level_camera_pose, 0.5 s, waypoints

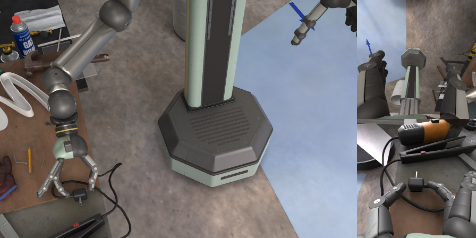R -271 1009 562, 20 58 -79, -94 -10 -32, 45, tips 0 -32 145, 23 100 132, 0 31 147, -23 102 130. L 337 618 744, 0 100 0, -95 0 -31, 126, tips 0 76 145, 23 -74 147, 0 -74 147, -23 -74 147. Camera 1834, 0 78 62, 100 0 0
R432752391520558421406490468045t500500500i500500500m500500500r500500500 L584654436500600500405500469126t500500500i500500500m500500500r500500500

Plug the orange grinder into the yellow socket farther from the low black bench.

R432752391520558421406490468015t500539483i500496503m500446470r500494506
